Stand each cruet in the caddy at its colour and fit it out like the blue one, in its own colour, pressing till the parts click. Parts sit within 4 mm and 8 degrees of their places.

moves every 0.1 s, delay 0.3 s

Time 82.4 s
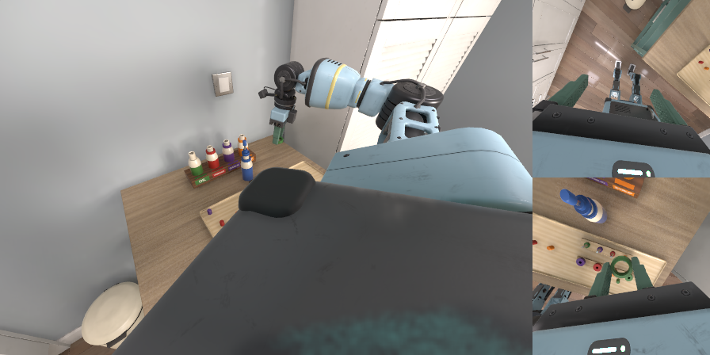C542 R508588402487599505540500592036e577543355 L421540238501600501550499586110e395519173 E440542

R444498498501511500500e446512511
R443500498501511501500
R443501498501511501500
R444503498500511500500
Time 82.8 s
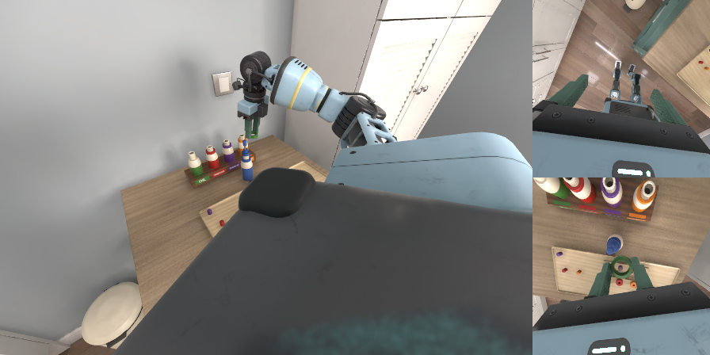C542 R485584402489599507554500584036e555554363 L421540238501600501550499586110e395519173 E440542

R444502499500511500500
R444502499501511500500
R445503498501511501500
R452506498501510501500
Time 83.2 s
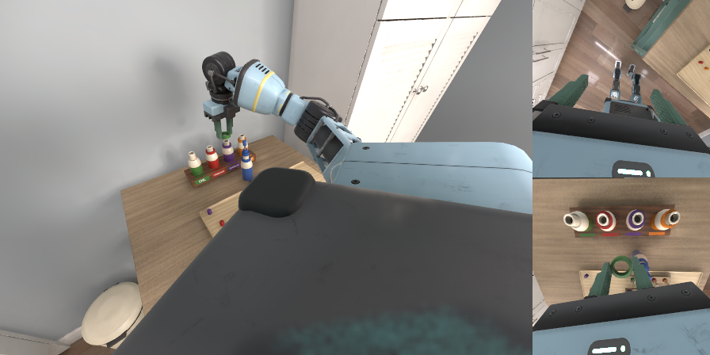C542 R460584401490599509568500574036e531557364 L421540238501600501550499586110e395519173 E440542

R459510499501508500500
R471516500501505500500
R481518501
R492516501500501501500
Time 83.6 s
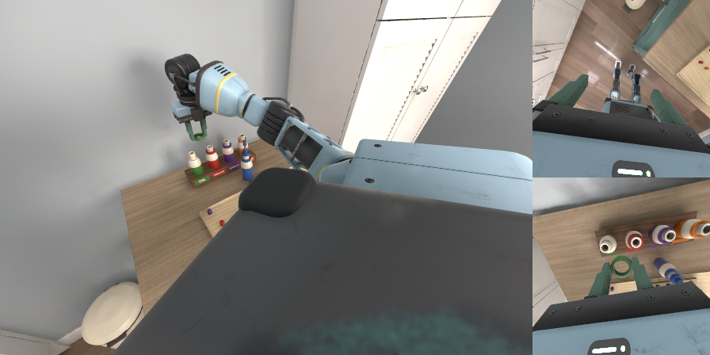C542 R438586400492599510579500562036e507554359 L421540238501600501550499586110e395519173 E440542

R497510501
R500505501
R500502500
hold
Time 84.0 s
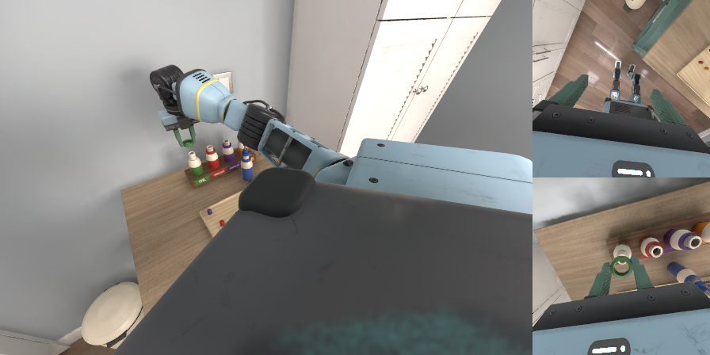C542 R428593400492599511582500558036e497555355 L421540238501600501550499586110e395519173 E440542

hold
R500500500
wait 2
R500505500
R501511499
R502516500
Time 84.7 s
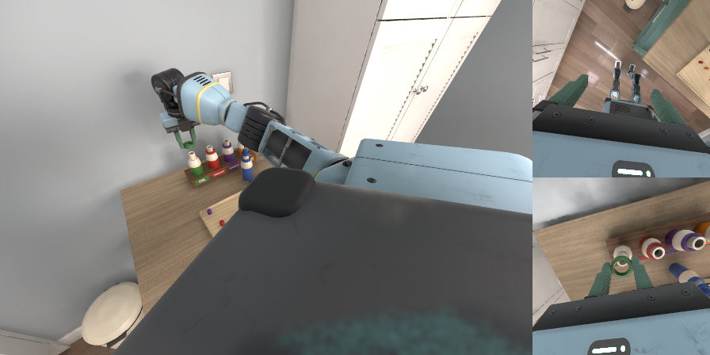C542 R428594400492599511582500558036e497555355 L421540238501600501550499586110e395519173 E440542

R501517500
R500518500
R500517500
R500515500
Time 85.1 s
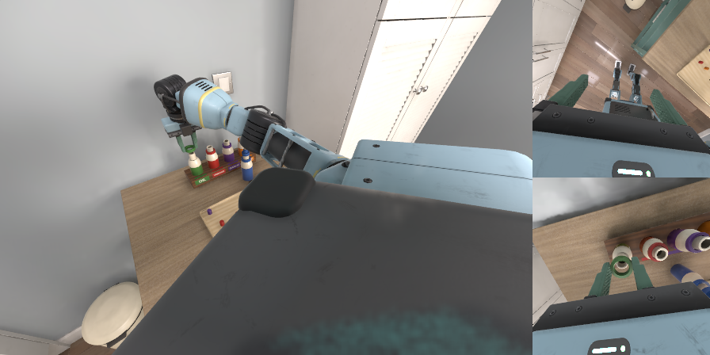C542 R429599400492599511582500558036e498557355 L421540238501600501550499586110e395519173 E440542

R500512500
R500509500
R500505500
R500502500
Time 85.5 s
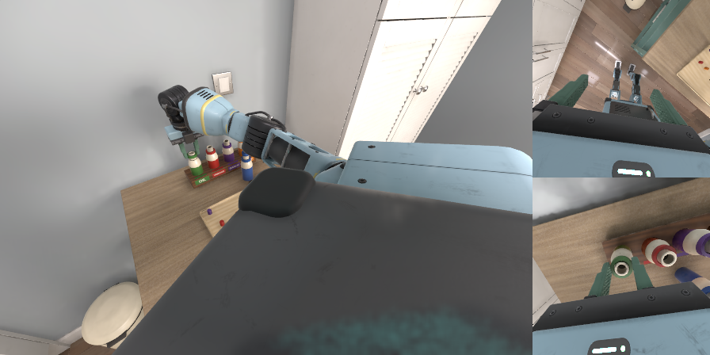C542 R429606400492599511582500558036e499561355 L421540238501600501550499586110e395519173 E440542

hold
hold
R500500500500500500516
hold
hold
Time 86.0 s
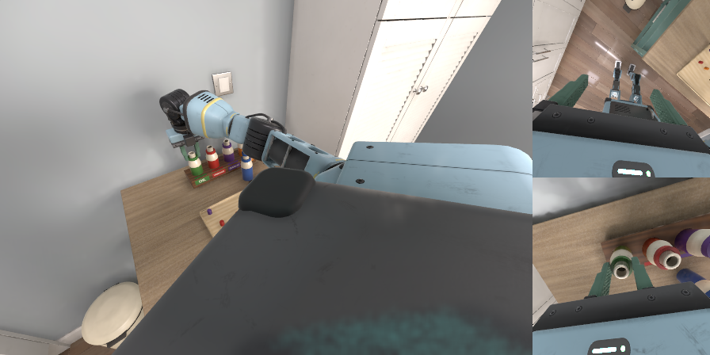C542 R429607400492599511582500558036e499562355 L421540238501600501550499586110e395519173 E440542

hold
R500497500
R500491500
R502483499
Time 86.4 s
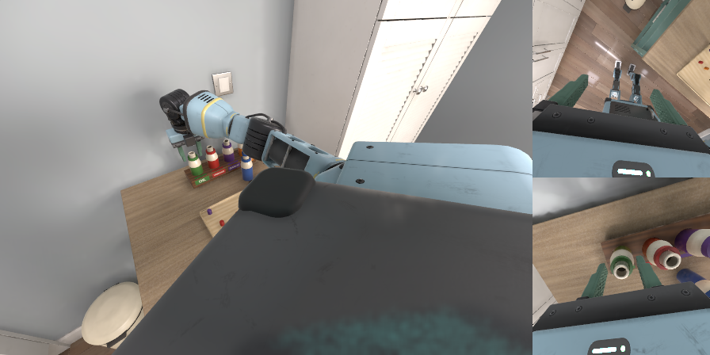C542 R429607400492599511582500558052e499562355 L421540238501600501550499586110e395519173 E440542

R505477498
R515479495500500500492
R529488491
R542499488
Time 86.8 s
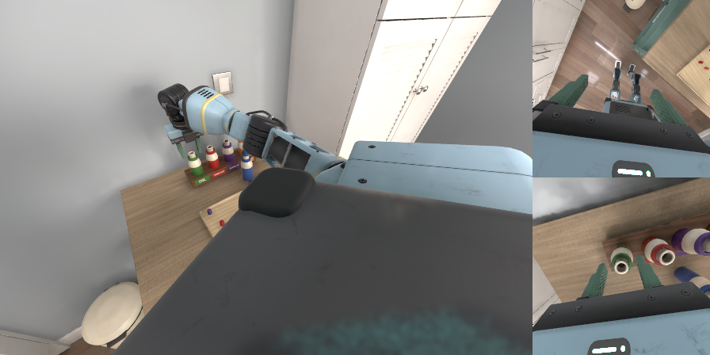C542 R429602400492599511582500558052e499560355 L421540238501600501550499586110e395519173 E440542

R549506485
R552509483
R552510482
R552510482
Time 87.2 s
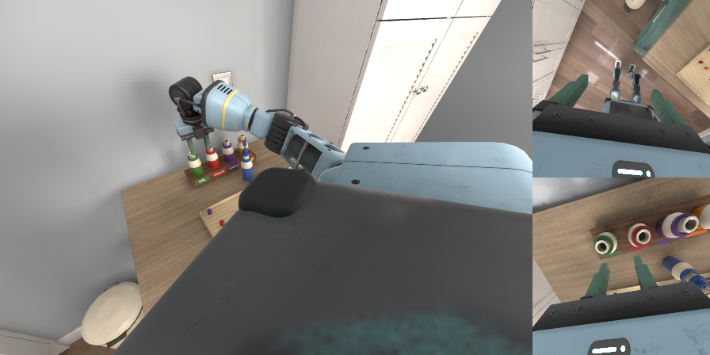C542 R445599395491599512582500558044e520563362 L421540238501600501550499586110e395519173 E440542

R552511483
R552511483498500499500
R553511483
R552510483
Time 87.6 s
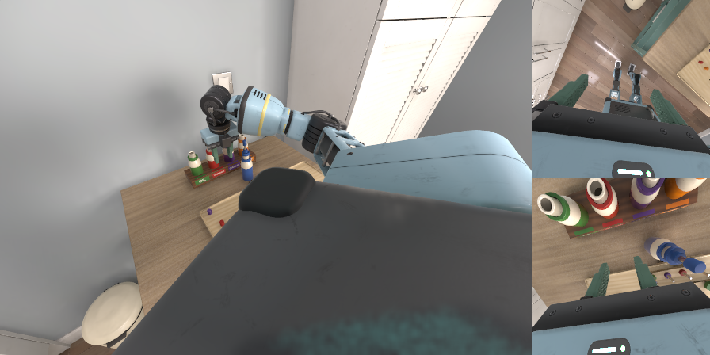C542 R464602389491599513582500558044e539564364 L421540238501600501550499586110e395519173 E440542

R553510483
R551511483
R550513483
R544517485499500500500
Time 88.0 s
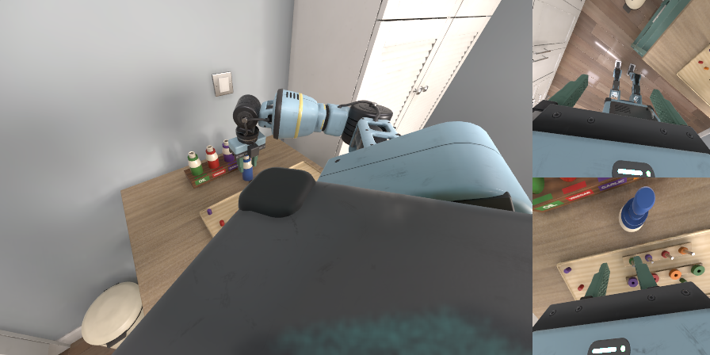C542 R489607381492599512582500558044e569551359 L421540238501600501550499586110e395519173 E440542

R536521488
R525524491e511488490
R515524495
R507519498
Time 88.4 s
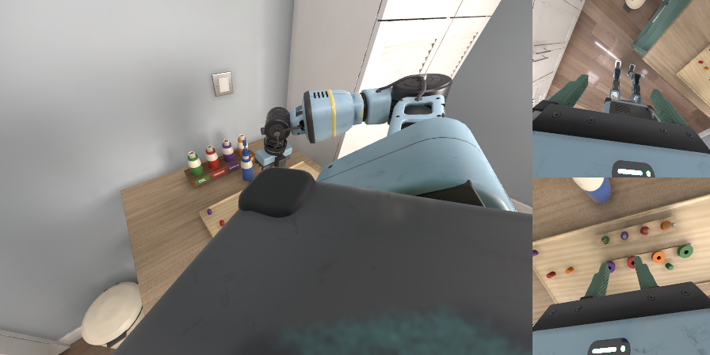C542 R508614375492599512582500558044e583535350 L421540238501600501550499586110e395519173 E440542

R503513500
R501507500
hold
R500501500
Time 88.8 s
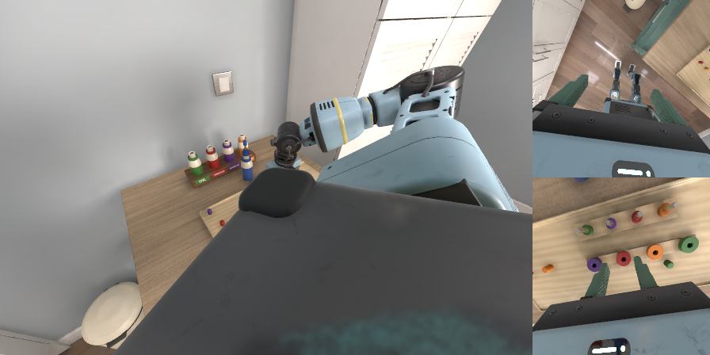C542 R512622373492599511582500558044e584535349 L421540238501600501550499586110e395519173 E440542

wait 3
R501505501
R501510502
R501513502
R500513502
